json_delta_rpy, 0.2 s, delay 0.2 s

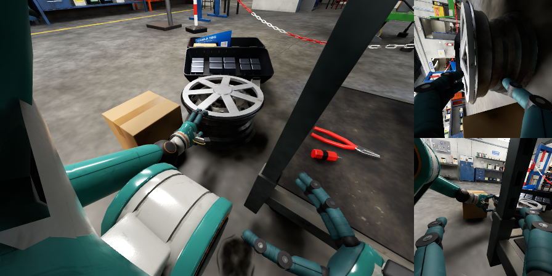R 315 2 285, 28 96 -7, 95 -27 14, 126, tips 0 -75 146, 12 74 147, -12 74 147. L 500 330 182, 92 22 -32, -31 -7 -95, 69, tips 0 44 146, 12 -42 147, -12 -42 147. Head 37 46. Camera 161 49 562, 55 42 -72, 60 -80 0

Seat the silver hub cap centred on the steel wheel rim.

{"left": {"position": {"x": -8.3, "y": 7.9, "z": 21.1}, "rotation": {"roll": -0.4, "pitch": 1.4, "yaw": -4.2}, "grip": 0.64}}
